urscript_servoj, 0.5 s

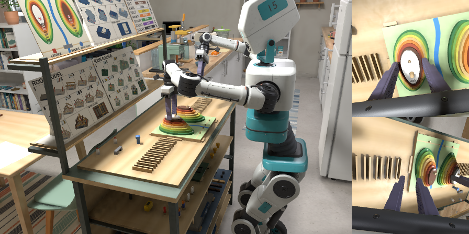R joints 115 67 -96 93 126 -90 -146, 450 -276 1073, 3 50 -87, 5 86 50, 26. L joints 103 18 -95 78 -78 92 -125, 511 71 976, 0 1 -100, -9 -100 -1, 55. Torso joints 327. Base. Camera 8 1482 1574, 30 -88 -38, -95 -31 -4
servoj([2.0057, 1.1634, -1.6754, 1.6168, 2.2075, -1.5742, -2.5437]) # right
rq_move(203) # right
servoj([1.8013, 0.3176, -1.6514, 1.3657, -1.3586, 1.6118, -2.1891]) # left
rq_move(145) # left
set_torso([0.327])
set_base([0.000, 0.000, 0.0000])

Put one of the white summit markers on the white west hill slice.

servoj([2.0062, 1.1625, -1.6753, 1.6174, 2.2073, -1.5741, -2.5423]) # right
servoj([1.8560, 0.3937, -1.6404, 1.4042, -1.3687, 1.5931, -1.8922]) # left
set_base([0.000, 0.000, -0.0003])
